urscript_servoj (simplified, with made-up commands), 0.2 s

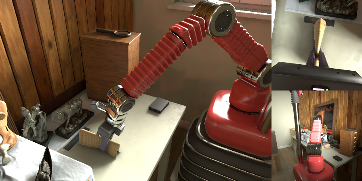R joints -50 46 86 -22 38 67, 510 492 761, 30 0 -95, 0 -100 0, 14. Camera 124 983 1416, 38 -76 -53, -89 -46 2
servoj([-0.8813, 0.8103, 1.5062, -0.3925, 0.6637, 1.1677])
rq_move(227)

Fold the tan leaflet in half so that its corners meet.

servoj([-0.8820, 0.7960, 1.5062, -0.3858, 0.6769, 1.1599])
